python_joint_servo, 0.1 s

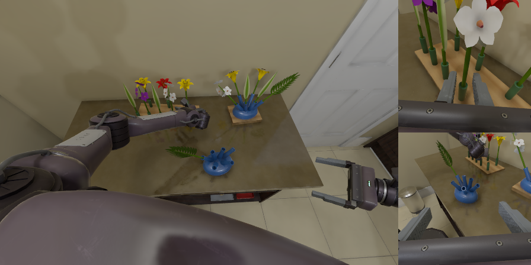R joints -22 70 10 99 -65 46 -165, 389 -288 248, 16 91 -37, 98 -17 0, 110. L joints 51 24 -82 60 -18 -91 -44, 621 306 105, 40 81 -42, 90 -44 0, 26. Torso joints 867. Base. Camera 123 19 746, 53 16 -83, 29 -96 0
right.servo_j([-0.376, 1.217, 0.177, 1.725, -1.134, 0.804, -2.872])
right.gripper.move(0.110)
left.servo_j([0.883, 0.427, -1.430, 1.054, -0.313, -1.582, -0.768])
left.gripper.move(0.026)
torso.move(0.867)
base.move(0.000, 0.000, 0.000)

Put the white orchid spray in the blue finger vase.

right.servo_j([-0.377, 1.218, 0.178, 1.725, -1.134, 0.804, -2.873])
left.servo_j([0.890, 0.427, -1.445, 1.017, -0.307, -1.542, -0.766])
